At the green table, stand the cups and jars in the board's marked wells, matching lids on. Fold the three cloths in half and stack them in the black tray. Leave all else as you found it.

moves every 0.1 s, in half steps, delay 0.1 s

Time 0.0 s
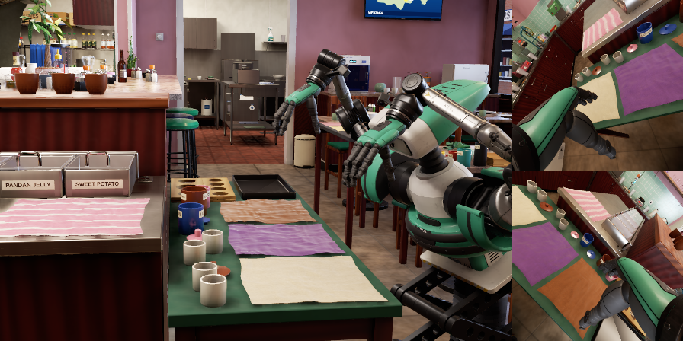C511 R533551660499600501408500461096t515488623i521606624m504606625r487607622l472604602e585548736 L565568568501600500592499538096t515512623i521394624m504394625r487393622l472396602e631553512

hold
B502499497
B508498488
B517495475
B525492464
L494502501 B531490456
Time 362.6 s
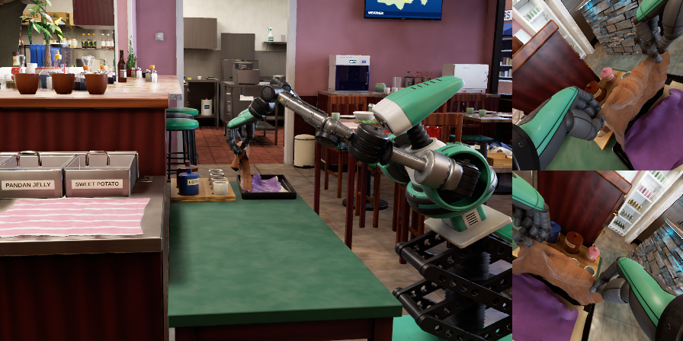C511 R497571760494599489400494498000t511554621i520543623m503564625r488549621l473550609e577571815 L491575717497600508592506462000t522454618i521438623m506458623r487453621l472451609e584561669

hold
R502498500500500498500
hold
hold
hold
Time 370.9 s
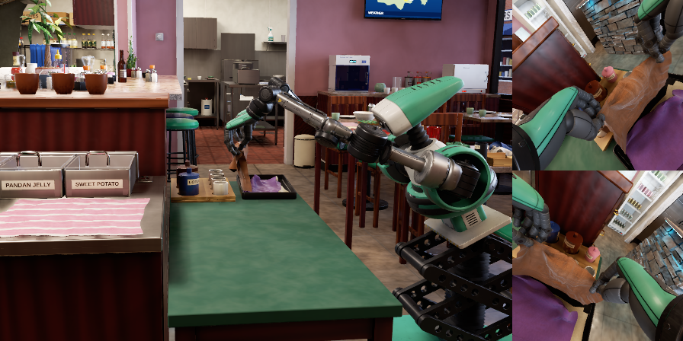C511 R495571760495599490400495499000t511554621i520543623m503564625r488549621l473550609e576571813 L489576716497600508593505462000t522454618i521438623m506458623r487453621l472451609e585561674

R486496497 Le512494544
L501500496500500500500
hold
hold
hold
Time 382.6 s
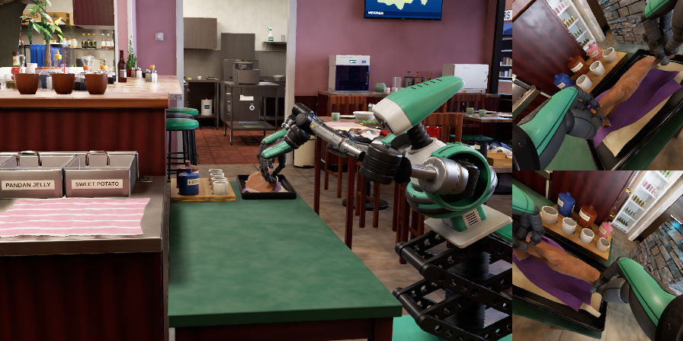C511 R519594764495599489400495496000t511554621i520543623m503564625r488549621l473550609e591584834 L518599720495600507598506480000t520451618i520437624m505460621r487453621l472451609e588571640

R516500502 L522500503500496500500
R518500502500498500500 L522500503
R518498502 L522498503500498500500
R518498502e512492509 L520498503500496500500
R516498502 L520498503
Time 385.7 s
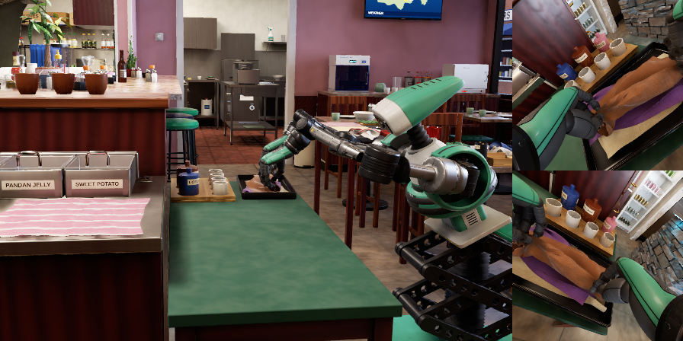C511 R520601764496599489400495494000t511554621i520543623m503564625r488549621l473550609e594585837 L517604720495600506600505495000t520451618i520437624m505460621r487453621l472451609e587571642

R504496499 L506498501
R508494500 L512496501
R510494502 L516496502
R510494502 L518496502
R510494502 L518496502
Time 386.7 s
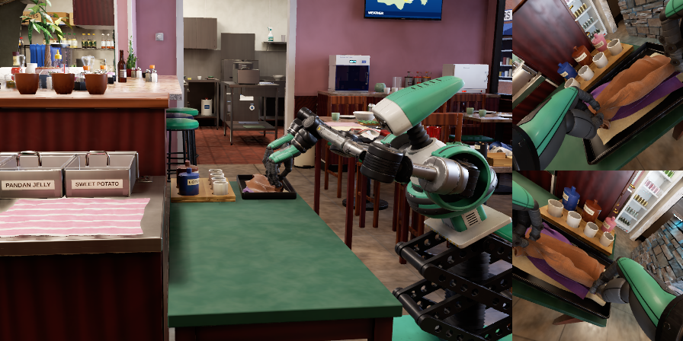C511 R524599765496599489400495495000t511554621i520543623m503564625r488549621l473550609e595585838 L523603720495600506600506495000t520451618i520437624m505460621r487453621l472451609e588570640

R510498500 L516500504
R510498500 L516500504
R510498502 L514500501
R510498502 L514502501
R510500500 L516502502
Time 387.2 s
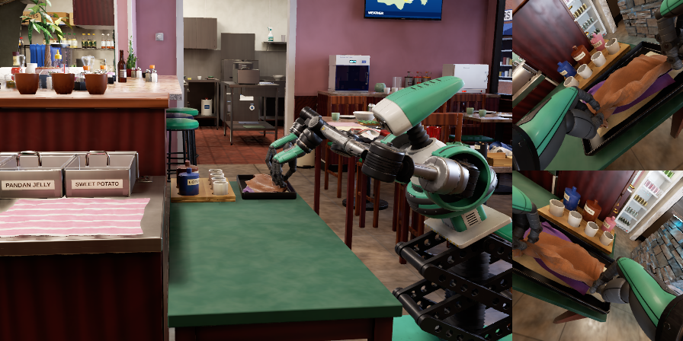C511 R526598765496599489400495494000t511554621i520543623m503564625r488549621l473550609e596585839 L527603721495600506600506495000t520451618i520437624m505460621r487453621l472451609e589570639

R510500500 L514502501
L510500500
hold
R500498500
hold
hold
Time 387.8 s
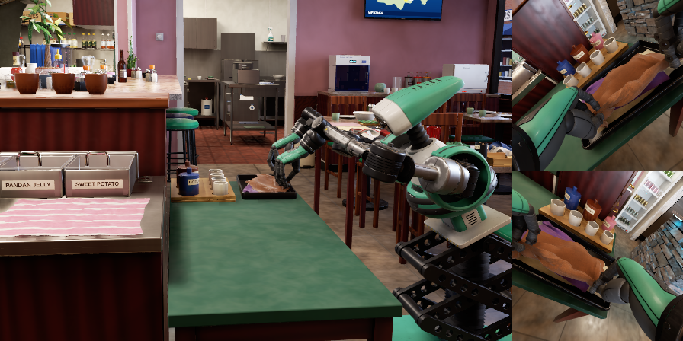C511 R528598765496599489400495495000t511554621i520543623m503564625r488549621l473550609e597585839 L529603721495600506600505495000t520451618i520437624m505460621r487453621l472451609e589570638

hold
Rt508524486i498486492 Lt499490495
Rt507511494i499497498m501495498r499507501l498507501 Lt498496498i500507498m500496501r500496501l499496500
Rt505484503i501517503m501505500r499514501l498518501 Lt496509504i500503500m499484503r500489501l499488501
Rt503467504i502528503m501512500r499524501l500526500 Lt495519507i501499502m498477504r500487500l499481501
Rt504466504i501531502m501513500r501519500 Lt494521507m500479503r500486500l500486500
Rt505470503i501525502r501511499 Lt495520505m501483502l501493499
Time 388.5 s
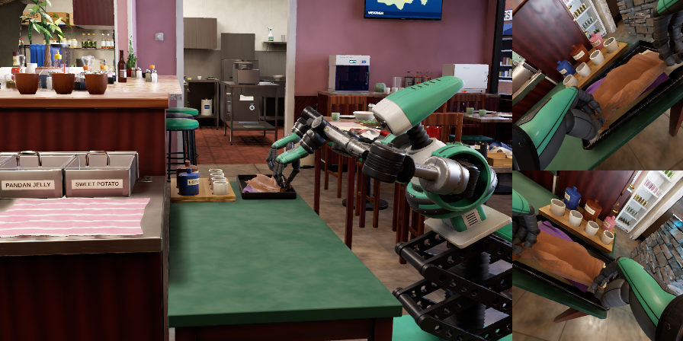C511 R528598765496599489400495494012t512538623i521559625m504571625r487566622l471571610e597585839 L529603721495600506600505495006t517461622i521437625m503443625r487442622l471437610e589570638

Rt502486500i499511500m500503500r501507499l501505499 Lt498507501m501494500l501498499
Rt501494500 Lt500501500m500499500
Rt500498500 Lt500498499
hold
hold
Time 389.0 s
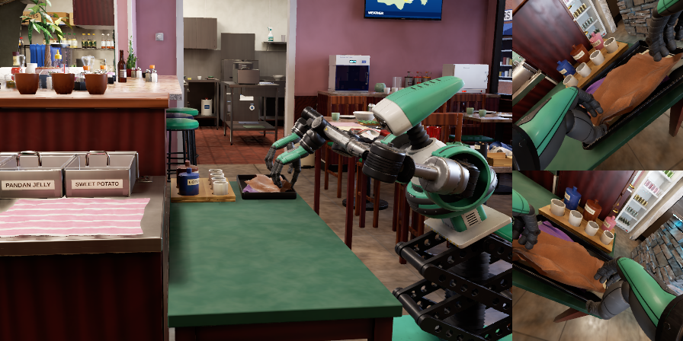C511 R528598765496599489400495494045t515517624i521576625m504577625r488577621l473579609e597585839 L529603721495600506600505495021t515471624i521436626m504435625r487435622l472433609e589570638

hold
L500498500
R494500499502498500500 L498498500500498500500
R488500499 L496498501500496500500
R484500498 L494498501500494500500
R484500500500498500500 L494498499498494500500
R484500500 L496498499
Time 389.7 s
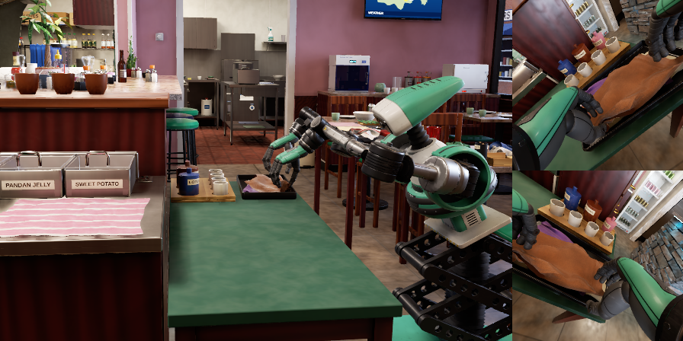C511 R525598765496599490400495493044t515517624i521576625m504577625r488577621l473579609e596585838 L528603721495600506600505498020t515471624i521436626m504435625r487435622l472433609e589570639

R486500499502496500500 L496498499498496500500
R484500498 L494498501500494498500
R484498498502498499500 L494498501500494498500
R484498500500498498500 L496498499500496500500
R486498499 L496498499498496500500
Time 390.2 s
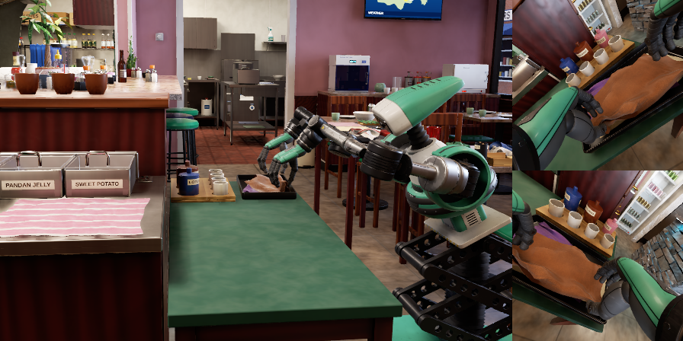C511 R521598765497600491401496491044t515517624i521576625m504577625r488577621l473579609e594585837 L527603721496600505600504502020t515471624i521436626m504435625r487435622l472433609e588569641

R484500500502498500500 L494496499498494500500
R484500500 L494498501
R484500500502498500500e493494494 L494498501500496500500
R484498498500496500500 L496498499500494500500
R484498498 L496496499500494500500
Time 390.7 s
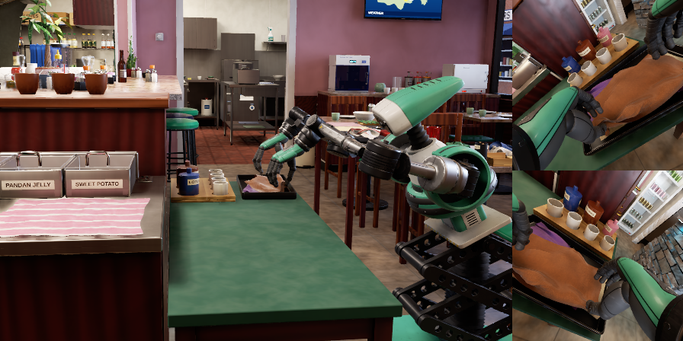C511 R517599765497600492401496489044t515517624i521576625m504577625r488577621l473579609e591585835 L525602721496600504600504506020t515471624i521436626m504435625r487435622l472433609e587569643

R486500499500498500500 L496496499498496500500
R492500500
hold
L500500500
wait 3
R500500498501500502500t500498500i500502500m500502500r500503500l500502500 L503490497502502500500t500503500i500497499m500497500r500497500l500497500
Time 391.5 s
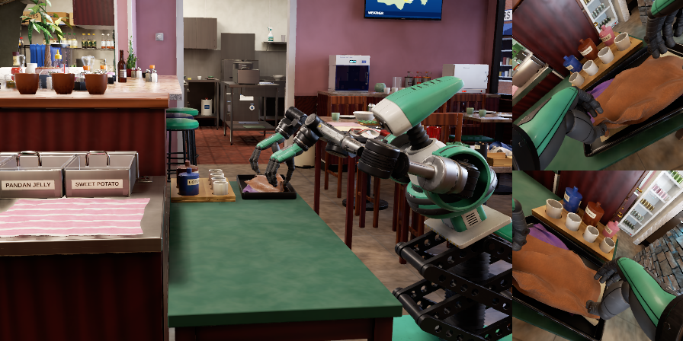C511 R514599764497600492401496487044t515517624i521576625m504577625r488577621l473579609e590584833 L524602721496600503600504509020t515471624i521436626m504435625r487435622l472433609e587568644

R501500494501500504500 L504482491504506501500i500497499
R503502488r500502500l500502500 L506484485504508501500i500497500
R506502483501500504500 L507492479504506501500e512498474
R506504481 L507498477502506499500
R508506481501500502500 L507498477502504499500
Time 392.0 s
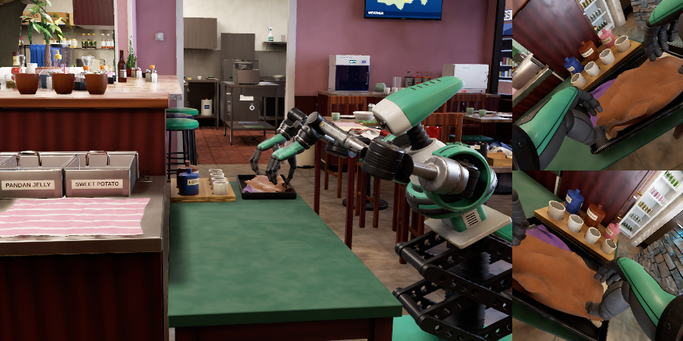C511 R515599762494600493401494487048t515515624i521578625m504578625r488579621l472581609e590585833 L525600718496600506600504504026t514473624i521432625m504432625r487432622l472430609e589568640

R505510489501500502500 L505498487502504500500
R503514495
R502516500500500502500
R501514502 L500500500
R500512500
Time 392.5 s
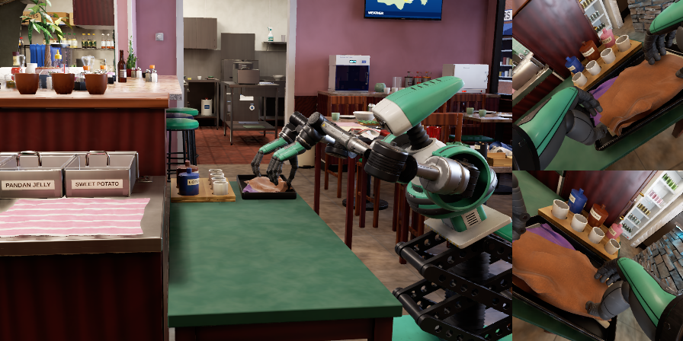C511 R515602760493600493401492487048t515515624i521578625m504578625r488579621l472581609e589586833 L526600715496600507600504502026t514473624i521432625m504432625r487432622l472430609e590569636

R500510500
R500508500
R502506500
R502504500
hold
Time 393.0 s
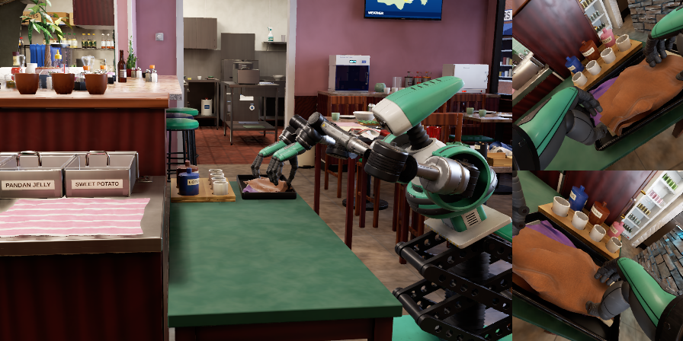C511 R516605760493600493401492487048t515515624i521578625m504578625r488579621l472581609e590587834 L526600715496600507600504502026t514473624i521432625m504432625r487432622l472430609e590569636

R500500500
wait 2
Ri500501500
R500496500500498500500t500493501i500507500m500506500r500505500l501503500
R500488500500496502500t500491501i500509500r500506500l500506500
R500482502500494502500t500492500m500506500
R500480502500492500500t500497500i500502500r500503500l500504500
R501482506500488500500t500501499i500499500l500501500
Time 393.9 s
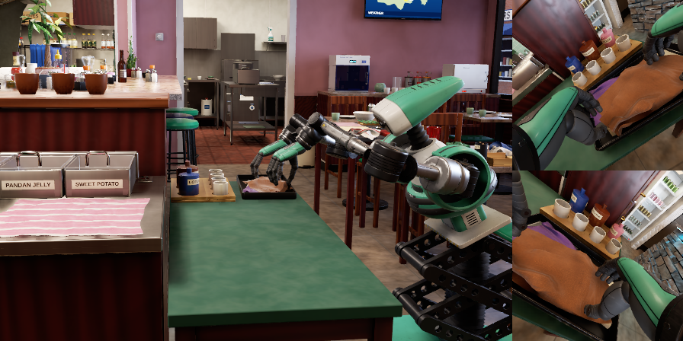C511 R515603760492599493402491485062t515508625i521586625m504584625r488585621l473586609e590586834 L526600715496600507600504502026t514473624i521432625m504432625r487432622l472430609e590569636

R503488515501480502500
R505496524501472504500t500501500
R504498528501468504500
R504498526500468502500
R504498526500470502500
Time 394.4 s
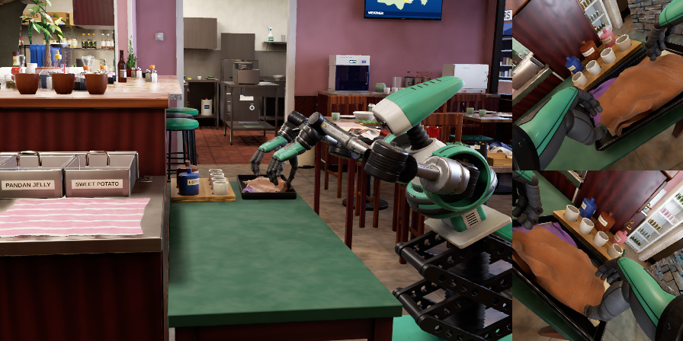C511 R516601764492599492406490466062t515508624i521586625m504585625r488586621l473587609e594587837 L526600715496600507600504502026t514473624i521432625m504432625r487432622l472430609e590569636

R504502519500476502500
R502506511502488500500
R500510502
R500510500
R500510500
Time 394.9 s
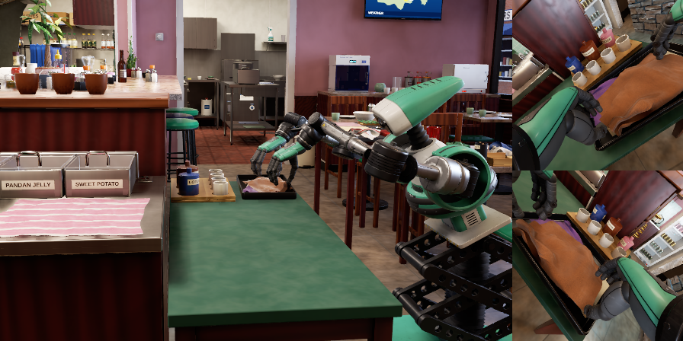C511 R516602768493599492413490451062t515508625i521586625m504585625r488586621l473587609e597588840 L526600715496600507600504502026t514473624i521432625m504432625r487432622l472430609e590569636

R502510500500500498500e503496503
R502510500
R500508500
R500506500
R500506500
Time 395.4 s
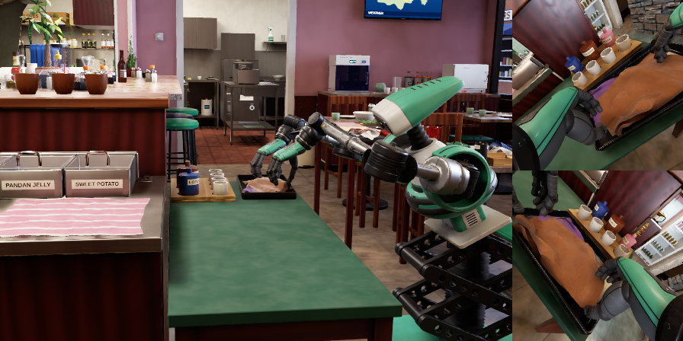C511 R516605768494600492413491451062t515508625i521586625m504585625r488586621l473587609e598587840 L526600715496600507600504502026t514473624i521432625m504432625r487432622l472430609e590569636

R500506500
R500506500
R502504500
hold
hold
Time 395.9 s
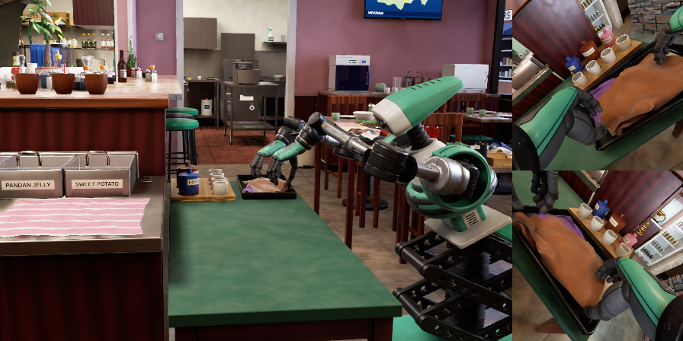C511 R516606768494599492413491451062t515509624i521586625m504585625r488586621l473587609e598588840 L526600715496600507600504502026t514473624i521432625m504432625r487432622l472430609e590569636

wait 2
R498500500504500493500
R497496497507500487500
R497494497510500484500
R499492498510500484500
R499492498508500483500i500499500
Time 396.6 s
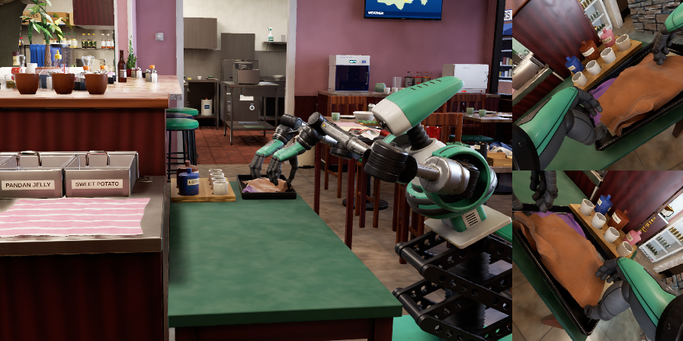C511 R516605768501600496413499451062t515508625i521586625m504585625r488586621l472587609e594587837 L526600715496600507600504502026t514473624i521432625m504432625r487432622l472430609e590569636

R497494497507500485500
R496496499506500491500
R496498499
R496498499
R494498499
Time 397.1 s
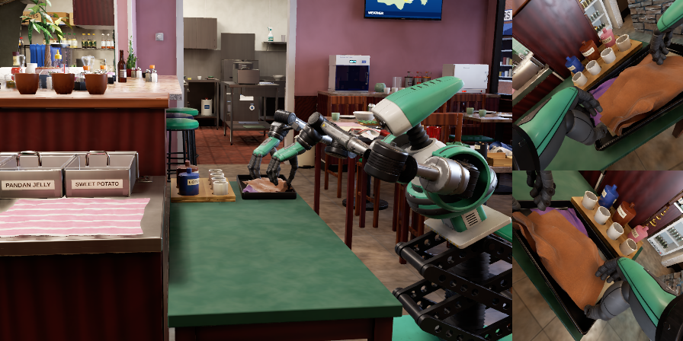C511 R516604768511599502413511452062t515508625i521585625m504585625r488586621l472587609e589586833 L526600715496600507600504502026t514473624i521432625m504432625r487432622l472430609e590569636

R494498501
R494500501
R494500499
R494500499
R494498499
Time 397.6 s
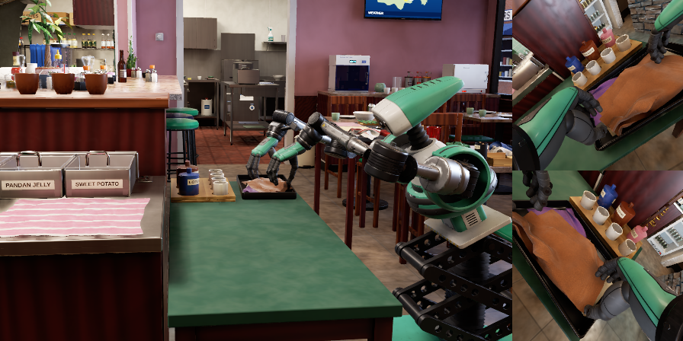C511 R514604768511599502413510452061t515508625i521585625m504585625r488586621l472587609e588586832 L526600715496600507600504502026t514473624i521432625m504432625r487432622l472430609e590569636

R494498499
R494500499
R496500499
R498500500500500498500
hold
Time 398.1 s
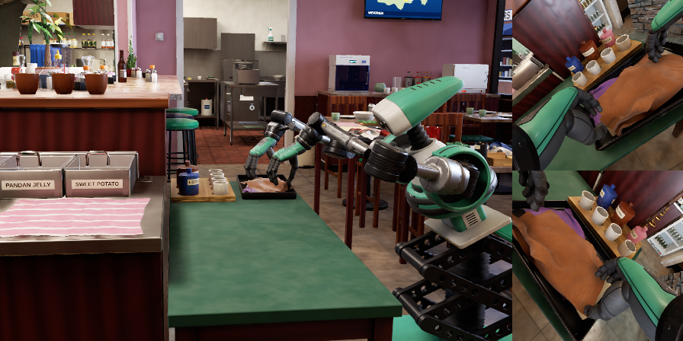C511 R512604767511599502413510452061t515508625i521585625m504585625r488586621l472587609e587586831 L526600715496600507600504502026t514473624i521432625m504432625r487432622l472430609e590569636

hold
R498498500
R494498499
R494500499502500500500
R494500499
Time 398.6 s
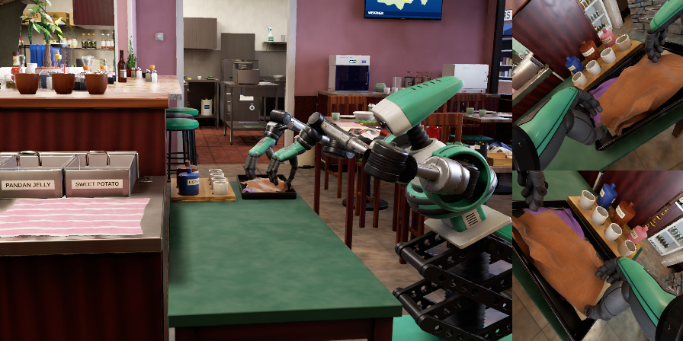C511 R512604767512599502413511452061t515508625i521584625m504585625r488586621l472587609e586585830 L526600715496600507600504502026t514473624i521432625m504432625r487432622l472430609e590569636

R494500499
R492498500i500501500
R494500499502500499500
R494498499
R494500499
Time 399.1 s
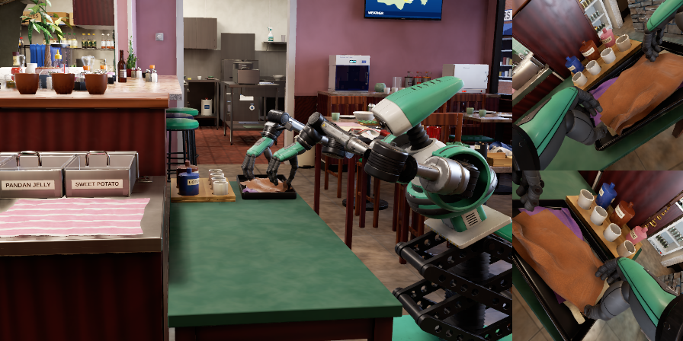C511 R510604767512599504413512452061t515508625i521585625m504585625r488586621l472587609e585585829 L526600715496600507600504502026t514473624i521432625m504432625r487432622l472430609e590569636

R492500500
R494500501
R494498499502500499500
hold
hold
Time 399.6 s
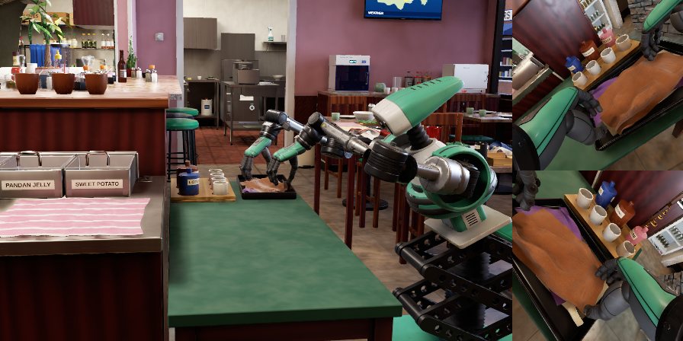C511 R508604767513599505413513452062t515508625i521585625m504585625r488586621l472587609e584585827 L526600715496600507600504502026t514473624i521432625m504432625r487432622l472430609e590569636

hold
R500500500
R500500500
Lt501503500i500497500m500497500r500497500l500497500
R500492500 L501498502500496500500t501505500i500495500m500495500r500495500l500495500
R500484500 L503496507498494500500
R502478500 L504496509498494500500
R502478500 L504496509498494500500
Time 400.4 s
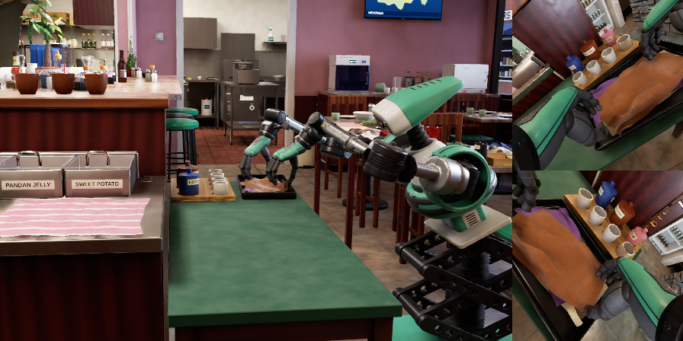C511 R508603767513599505413514452062t515508625i521585625m504585625r488586621l473587609e583584826 L526599716496600507600504504034t515477624i521428625m504428625r487428622l472426609e590568637

R500478500 L502496509498494500500
R500478500500500502500 L502496511498492500500
R503480507497504503500e508490508 L503500513498490500500
R505482515495510505500 L506502520498488500500
R506480520492512506500 L508500520498488500500
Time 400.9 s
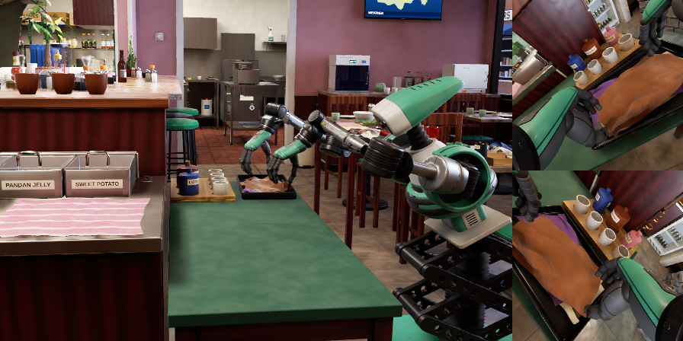C511 R508598767512599504413513453062t515508625i521585625m504585625r488586621l473587609e583582826 L527599718496600505599503510036t515478624i521427625m504427625r487427622l472425609e588567641

R506482520492512508500 L507502522499488498500
R504482517492514508500 L506502520499486498500
R505482515494514507500 L506502520500488498500
R504488511 L503500513500492500500
R503494505498502501500
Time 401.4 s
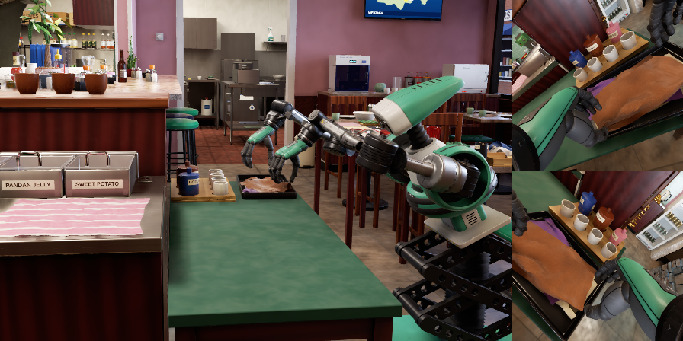C511 R509594771506600497407504463062t515508625i521585625m504585625r488586621l472587609e588582831 L528600723497600503598502521036t515478624i521427625m504427625r487427622l472425609e586565648

hold
hold
hold
L501502496
L499506494
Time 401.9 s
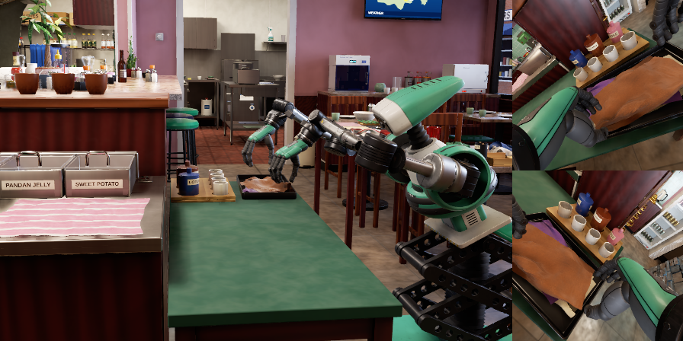C511 R509593772505600496407503463062t515508625i521585625m504585625r488586621l472587609e588582832 L528600724497600503597502523036t515478624i521427625m504427625r487427622l472425609e586565649

L498508491
L500508492
L499510494
L499510496
L499512498
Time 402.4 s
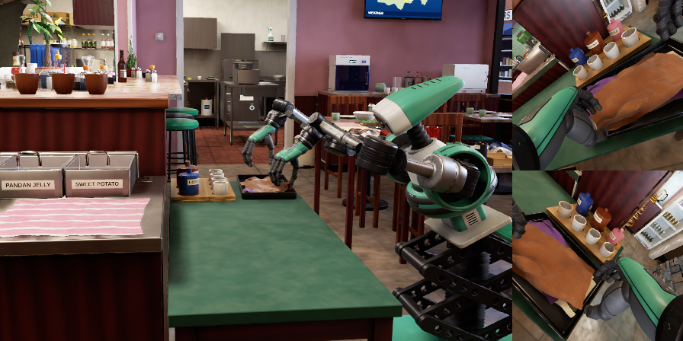C511 R509593772505600496407503463062t515508625i521585625m504585625r488586621l472587609e588582832 L528602722497600503597502523036t515478624i521427625m504427625r487427622l472425609e586566647

L498512500
hold
hold
hold
Lt500498500i500503500m500502500r500504500l500503500
Lt500496500i500505500m500505500r500506500l500505500
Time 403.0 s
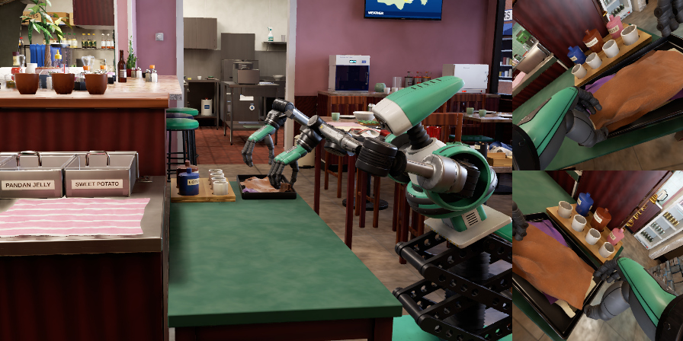C511 R509593772505600496407503463062t515508625i521585625m504585625r488586621l472587609e588582832 L528604722497600503597502523036t515478624i521427625m504427625r487427622l472425609e586567647

Lt500496500i500505500
Lt500496500i500505500m500505500r500506500l501505500
Lt500497500i500505500m500505500r500506500l501505500
Lt500497500i500505500r500506500l500505500
Lt499497500i500505500m500505500r500506500l500505500
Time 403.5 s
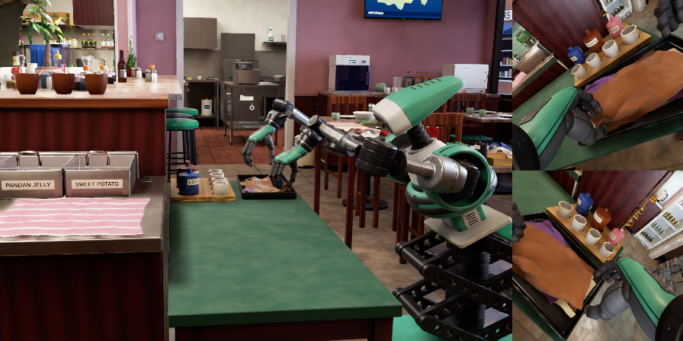C511 R509593772505600496407503463062t515508625i521585625m504585625r488586621l472587609e588582832 L528604722497600503597502523023t516473624i521435625m504435625r487437622l473433609e586567647

Lt499497500i500505500m500505500r500506500l500505500
Lt500496500i500505500m500505500r500506500l500505500
Lt500496500i500506500m500505500r500506499l500505500
Lt500496500i500506500m500505500r500506499l500505500
Lt500496500i500506500m500505500r500506500l500505500
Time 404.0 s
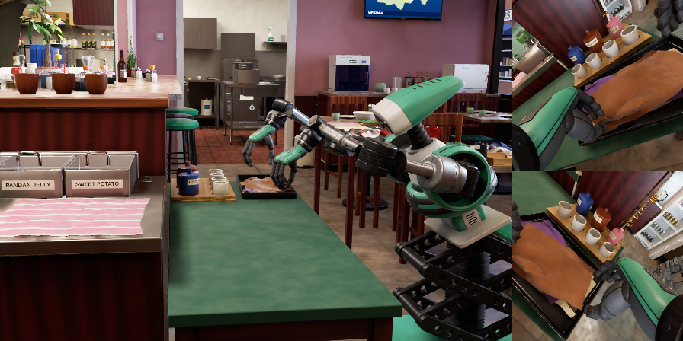C511 R509593772505600496407503463062t515508625i521585625m504585625r488586621l472587609e588582832 L528604722497600503597502523011t515468624i521443626m504442625r487446622l472441609e586567647

Lt500496500i500506500m500505500r501505500l500505500
Lt500496500i500506499m500505500r501505500l500506500
Lt500496500i500507498m500505500l500506500
Lt500495500m500505500
Lt500494500m500506500
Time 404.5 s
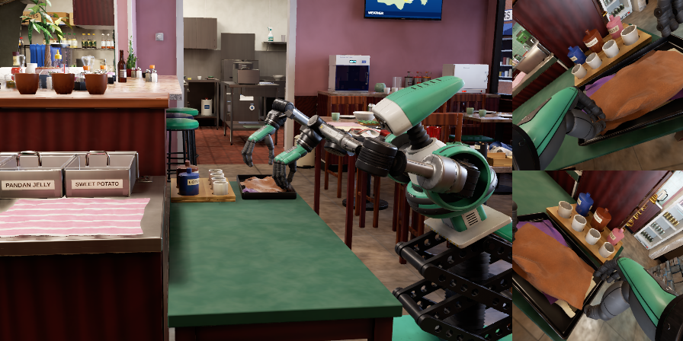C511 R509593772505600496407503463062t515508625i521585625m504585625r488586621l472587609e588582832 L528604722497600503597502523000t515465625i522450625m504449626r488453622l472449610e586567647

Lt500493499i499503499
Lt501490497m500503498
Lt502476491i498512495m501507496
Lt505464483i497519491m501510494
Lt505461479i497522489m502511493
hold
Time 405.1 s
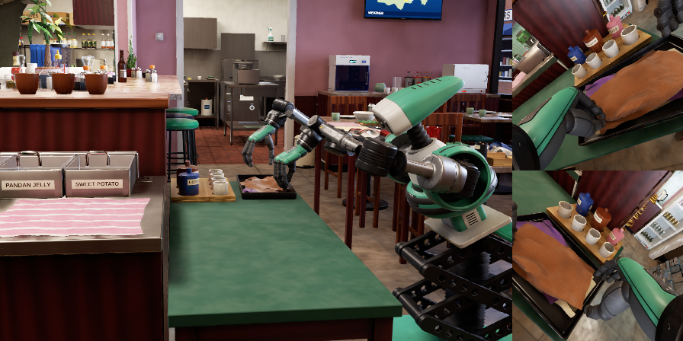C511 R509593772505600496407503463062t515508625i521585625m504585625r488586621l472587609e588582832 L528604722497600503597502523000t515461625i523449626m502453625r488454621l472451609e586567647

Lm503509495
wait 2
L500500498
L500502498
L500506500
L500508500
L500508500e500498502
